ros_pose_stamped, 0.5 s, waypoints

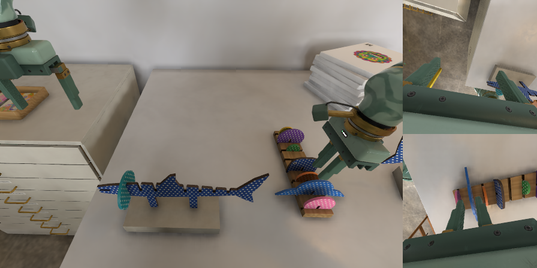R 420 -274 126, 0 18 -98, 100 -2 -1, 22. L 504 327 249, 0 0 -100, 0 -100 0, 110. Base. Head 0 43. Camera 158 0 484, 73 0 -69, 0 -100 0
right_pose: {position: {x: 0.4203, y: -0.2745, z: 0.1264}, orientation: {x: -0.713, y: -0.695, z: -0.061, w: 0.064}}
right_gripper: {position: 0.0222}
left_pose: {position: {x: 0.5041, y: 0.3272, z: 0.2491}, orientation: {x: 1.000, y: 0.000, z: -0.001, w: 0.000}}
left_gripper: {position: 0.1100}
base: {forward: 0.0000, left: 0.0000, turn_left: 0.000}
head: {pan: -0.001, tilt: 0.758}

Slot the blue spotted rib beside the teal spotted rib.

right_pose: {position: {x: 0.4198, y: -0.2979, z: 0.1050}, orientation: {x: -0.715, y: -0.693, z: -0.060, w: 0.061}}
left_pose: {position: {x: 0.5042, y: 0.3275, z: 0.2487}, orientation: {x: 1.000, y: 0.000, z: 0.000, w: 0.000}}
base: {forward: 0.0001, left: 0.0004, turn_left: 0.000}
head: {pan: -0.013, tilt: 0.756}
